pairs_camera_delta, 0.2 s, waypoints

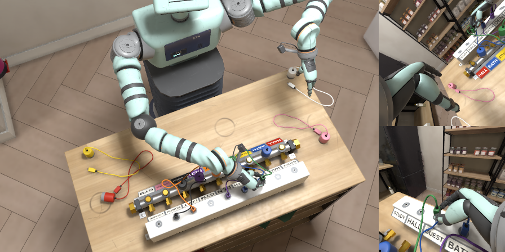R 253 185 1451, 64 -2 77, 44 83 -34, 2, tips 12 30 104, 13 51 106, 5 37 53. L 404 -149 1452, 4 39 92, -37 -85 38, 52, tips 12 5 105, 13 -83 105, 6 -37 62. Base. Camera 1572, -4 -39 -92

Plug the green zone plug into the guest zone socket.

R: position x=+2 y=+7 z=+4 rotation rx=-0.2 ry=+0.1 rz=+0.3 grip=-2 thumb thumb_x=+3 thumb_y=+21 thumb_z=-9 index index_x=+3 index_y=-24 index_z=-10 middle middle_x=+0 middle_y=+0 middle_z=+0 | L: position x=+0 y=+0 z=+0 rotation rx=-0.1 ry=-0.1 rz=+0.2 grip=+1 thumb thumb_x=+0 thumb_y=+1 thumb_z=-1 index index_x=+0 index_y=-1 index_z=+0 middle middle_x=+0 middle_y=+0 middle_z=+0 | base forward=+1 left=+1 turn_left=+0.0
